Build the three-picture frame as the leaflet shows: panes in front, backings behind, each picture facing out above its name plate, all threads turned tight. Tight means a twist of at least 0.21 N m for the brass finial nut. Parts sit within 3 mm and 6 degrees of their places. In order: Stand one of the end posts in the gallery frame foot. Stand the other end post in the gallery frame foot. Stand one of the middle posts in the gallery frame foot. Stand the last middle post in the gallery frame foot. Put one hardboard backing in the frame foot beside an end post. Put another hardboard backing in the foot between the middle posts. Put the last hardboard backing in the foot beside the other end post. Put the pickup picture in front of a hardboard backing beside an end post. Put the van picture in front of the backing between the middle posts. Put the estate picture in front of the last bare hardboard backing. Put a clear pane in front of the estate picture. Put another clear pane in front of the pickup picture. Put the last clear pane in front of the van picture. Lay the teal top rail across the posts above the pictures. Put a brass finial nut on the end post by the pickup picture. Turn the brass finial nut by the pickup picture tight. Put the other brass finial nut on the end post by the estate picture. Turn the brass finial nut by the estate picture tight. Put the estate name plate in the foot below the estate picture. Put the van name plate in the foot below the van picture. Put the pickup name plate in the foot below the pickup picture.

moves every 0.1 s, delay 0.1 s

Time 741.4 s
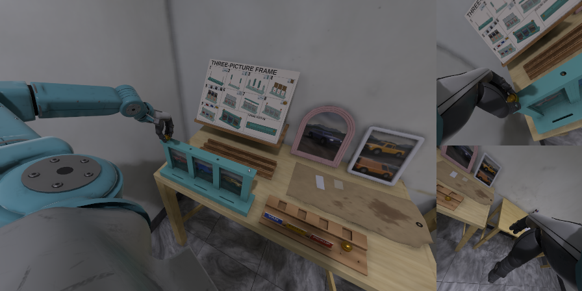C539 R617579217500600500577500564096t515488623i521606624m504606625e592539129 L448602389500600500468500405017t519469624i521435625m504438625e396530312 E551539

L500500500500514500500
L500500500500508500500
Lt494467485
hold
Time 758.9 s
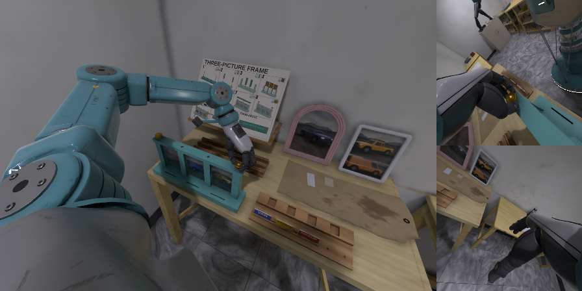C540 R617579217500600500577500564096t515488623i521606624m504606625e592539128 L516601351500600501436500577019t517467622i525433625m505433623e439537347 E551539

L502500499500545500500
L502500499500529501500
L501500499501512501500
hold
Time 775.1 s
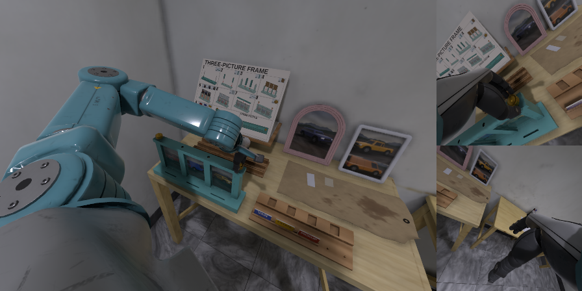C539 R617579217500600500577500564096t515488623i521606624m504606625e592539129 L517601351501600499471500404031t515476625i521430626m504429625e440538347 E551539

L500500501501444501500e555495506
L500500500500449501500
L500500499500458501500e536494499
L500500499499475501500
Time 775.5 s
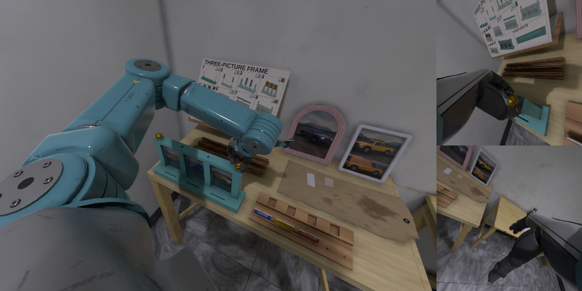C539 R617579217500600500577500564096t515488623i521606624m504606625e592539129 L516601351501600500547500411031t515476625i521430626m504429625e461536350 E551539

L500499500500490501500
hold
hold
hold
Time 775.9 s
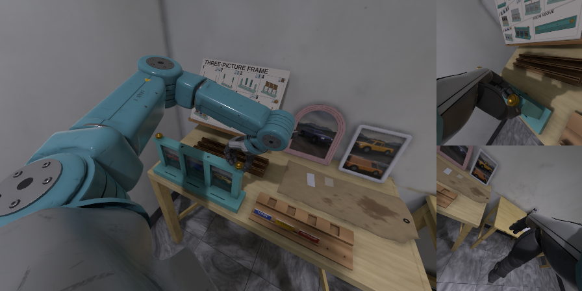C539 R617579217500600500577500564096t515488623i521606624m504606625e592539129 L517601351500600500565500424031t515476625i521430626m504429625e467534350 E551539

L500501500500501500500t500494500i500506500m501505500
L500500500500502500500
L499500500500503500500t500494500i500506500m500505500
L500500500500505500500t500498499i500502499m500500499
L500500500500516500500t500494498i500504498m500500499
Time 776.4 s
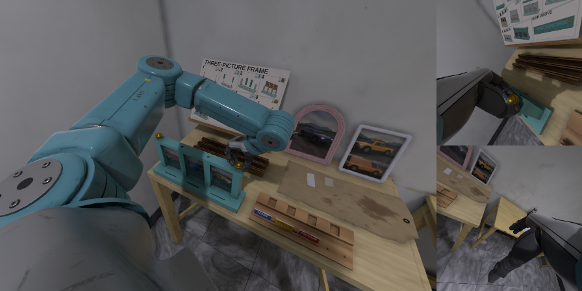C540 R617579217500600500577500564096t515488623i521606624m504606625e592539129 L516601351500600500563500423023t515473625i521434626m504434625e466534350 E551539

L500500500500528500500t501490497i500506498m500501499e482495500
L499500500500541500500t501489497i500507498m500502499
L499500500499551500500m500502500
L499500500499555500500
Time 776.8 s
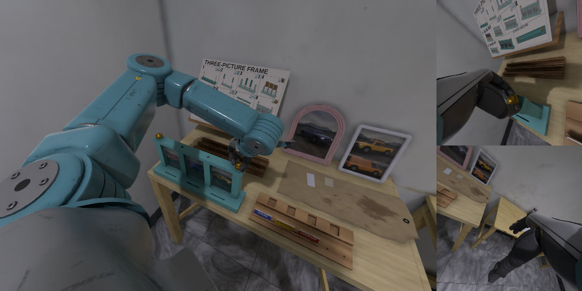C539 R617579217500600500577500564096t515488623i521606624m504606625e592539129 L517601351500600500531500405021t516471624i521435625m504435624e459533350 E551539

L499499500500556499500t499491498
L499500500500557499500
L500500500500556499500
L500500501500552499500
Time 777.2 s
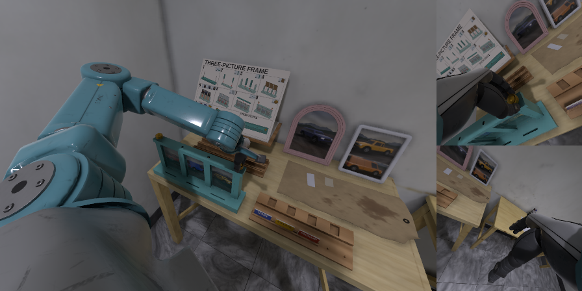C539 R617579217500600500577500564096t515488623i521606624m504606625e592539129 L517601350499600499454499411021t516471624i522435625m504435625e435537346 E551539

L499500501500548499500
L500500501500545499500
L500500501500542499500
L500499501500540499500
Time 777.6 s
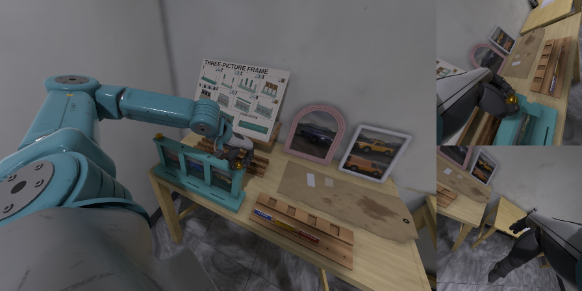C539 R617579217500600500577500564096t515488623i521606624m504606625e592539129 L516602350499600500407499463021t515471624i522435625m504435625e422541340 E551539

L500500501500540500500
L501500501500541500500
L501499501499543500500
L501499501499548500500e532493515
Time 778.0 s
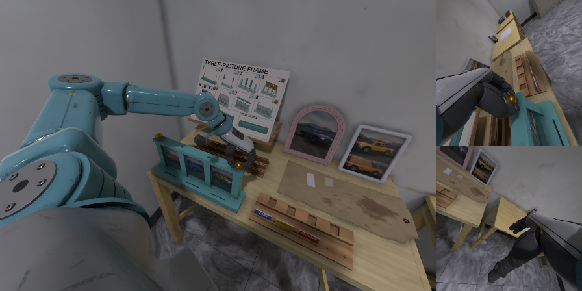C539 R617579217500600500577500564096t515488623i521606624m504606625e592539129 L516602351499600501402499520021t515471624i522435625m504435625e425540341 E551539

L501500501499553500500
L501499500500555500500m500502499
L501499500500555500500e551494513
L502499500500550500500
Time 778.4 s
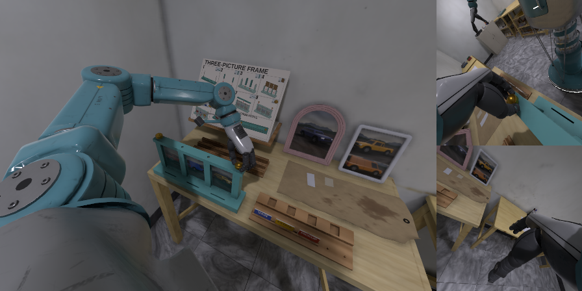C539 R617579217500600500577500564096t515488623i521606624m504606625e592539129 L516601351500600500440500580021t515471624i522435625m504435625e440538347 E551539

L502499499500541501500
L501499499500525501500
hold
hold
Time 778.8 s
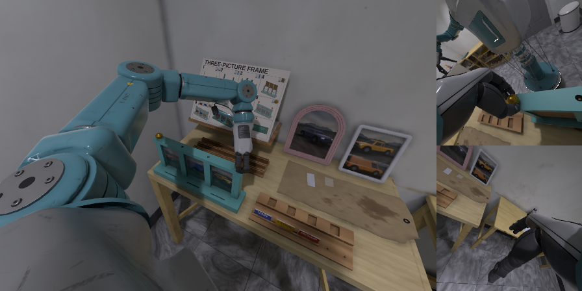C540 R617579217500600500577500564096t515488623i521606624m504606625e592539129 L516601351500600500493500600021t516471624i522435625m504435624e455537350 E551539

hold
L501500499500499500500t500495499i499503500m500501500
L501500499500496500500t501500500i500500501m500501500
L501500499500487500500t500501500i500499500m500499500
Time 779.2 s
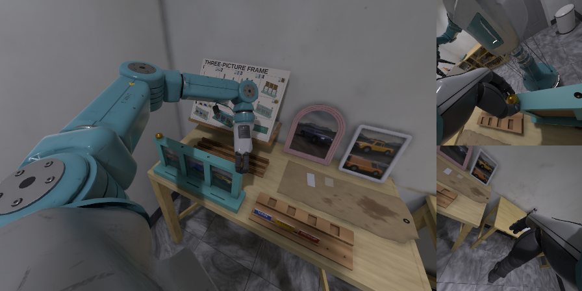C540 R617579217500600500577500564096t515488623i521606624m504606625e592539129 L516601351501600500494500600021t516472624i521435625m504435624e456537350 E551539

L501500500500476501500t500501500i500498499m500498500e481499498
L500500500500461501500t499501500i500498499m500496500
L499500500500450500500t500502500i500497500m500496500
L499500500500444499500t500503500m500498500
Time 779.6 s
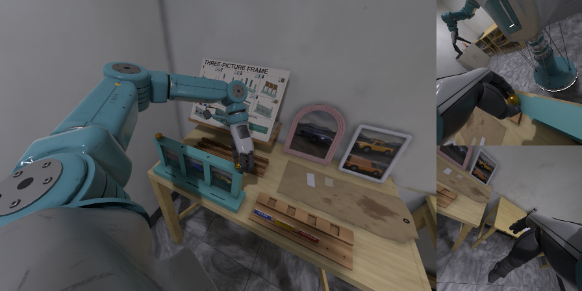C540 R617579217500600500577500564096t515488623i521606624m504606625e591539129 L517601351499600500453499588026t515474625i522433625m504433624e448537349 E551539

L499499500500444499500i500499500
L499500500500448500500i500499500m500499500
L500500500500453500500
L500500499500456499500m500498501
